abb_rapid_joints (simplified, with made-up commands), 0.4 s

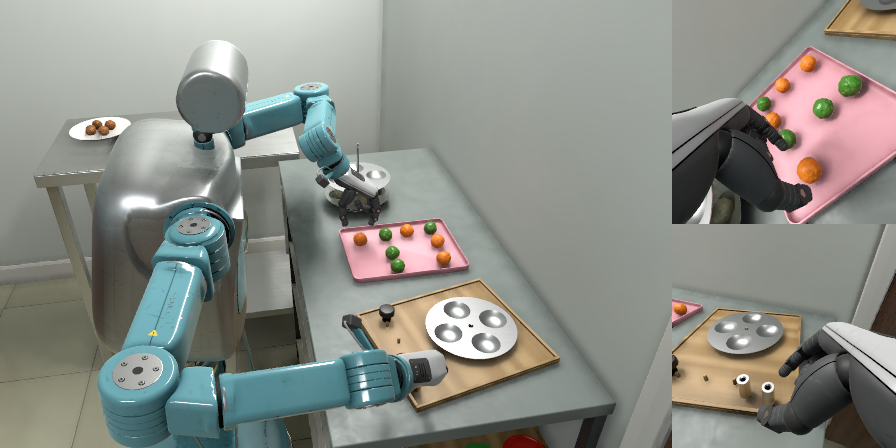R joints 104 106 -95 112 125 -46 2, 430 -408 80, 0 62 -78, 100 0 0, 26, tips 15 18 124, 15 75 126, 6 43 75. L joints 105 31 -87 132 62 -97 98, 440 78 72, -9 0 -100, -100 0 9, 31, tips 15 -15 124, 15 -78 125, 6 -44 74. Torso joints 195. Base. Camera 211 -1045 793, 13 83 -54, 99 -16 -2
T_ROB_R: MoveAbsJ [103.6,106.3,-95.5,111.8,125.3,-45.6,1.9], v10, fine, tool0;
T_ROB_R: g_MoveTo 26.1;
T_ROB_R: Set_thumb [15.2,18.1,124.2];
T_ROB_R: Set_index [15.1,75.1,125.7];
T_ROB_R: Set_middle [6.4,43.3,74.6];
T_ROB_L: MoveAbsJ [105.2,31.3,-86.5,131.8,62.3,-97.5,97.9], v10, fine, tool0;
T_ROB_L: g_MoveTo 30.8;
T_ROB_L: Set_thumb [15.0,-15.2,124.4];
T_ROB_L: Set_index [15.2,-78.3,125.2];
T_ROB_L: Set_middle [6.2,-43.7,74.0];
Set_torso [195.0];
Set_base [0.0,0.0,0.0];

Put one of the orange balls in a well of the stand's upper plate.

T_ROB_R: MoveAbsJ [103.5,106.2,-95.4,111.9,124.9,-45.6,2.2], v10, fine, tool0;
T_ROB_R: g_MoveTo 26.2;
T_ROB_R: Set_thumb [15.1,18.4,124.1];
T_ROB_R: Set_index [15.0,75.2,125.7];
T_ROB_R: Set_middle [6.4,43.3,74.2];
T_ROB_L: MoveAbsJ [103.7,31.5,-87.9,130.4,59.7,-96.0,96.9], v30, fine, tool0;
T_ROB_L: g_MoveTo 23.5;
T_ROB_L: Set_thumb [15.0,-20.2,124.3];
T_ROB_L: Set_index [15.2,-73.3,125.2];
T_ROB_L: Set_middle [6.2,-43.7,73.6];
